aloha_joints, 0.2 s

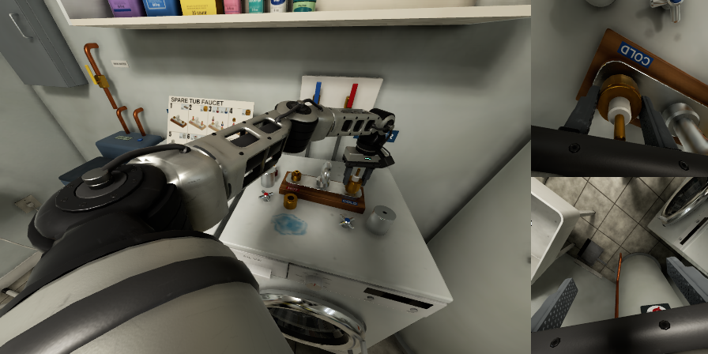R joints -12 133 39 93 -45 104 -151, 358 -310 420, 0 0 -100, 0 100 0, 110. L joints 90 23 -104 36 -78 82 -119, 614 279 87, 0 0 -100, -76 65 0, 48. Torso joints 436. Base. Head 55 38. Camera 90 71 472, 46 64 -61, 82 -58 0
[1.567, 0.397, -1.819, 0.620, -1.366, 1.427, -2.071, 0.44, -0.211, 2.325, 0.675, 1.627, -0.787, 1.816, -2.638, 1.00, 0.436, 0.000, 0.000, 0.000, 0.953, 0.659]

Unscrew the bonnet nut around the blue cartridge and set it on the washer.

[1.567, 0.391, -1.825, 0.611, -1.359, 1.425, -1.617, 0.35, -0.213, 2.326, 0.675, 1.625, -0.788, 1.816, -2.639, 1.00, 0.436, 0.000, 0.000, 0.000, 0.952, 0.659]
